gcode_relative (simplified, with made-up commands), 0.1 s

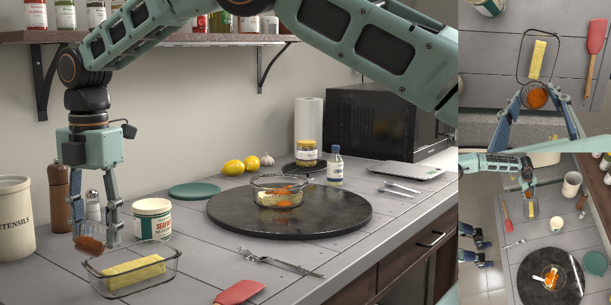R 659 122 120, -1 2 -100, -95 -31 0, 60. Camera -41 544 422, 66 -72 -21, -74 -67 -2

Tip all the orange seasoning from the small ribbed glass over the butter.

G91 G1 X-2.5 Y2.6 Z-1.5 A0.8 B0.2 C-0.4 S49.8
